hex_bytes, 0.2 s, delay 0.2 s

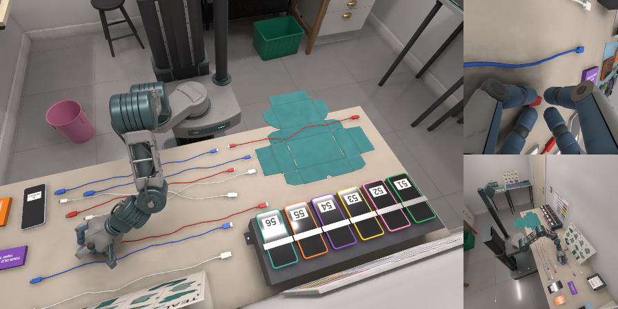R -438 823 142, -73 65 -22, -64 -54 54, 20, tips 0 -20 157, 19 0 157, 0 19 157, -19 0 157. Base. Camera 1668, 2 86 50, 100 -2 0

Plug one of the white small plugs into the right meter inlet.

8AD8B192B800800800F228008357E67C08007DA8007CA7E68408007E6800800800
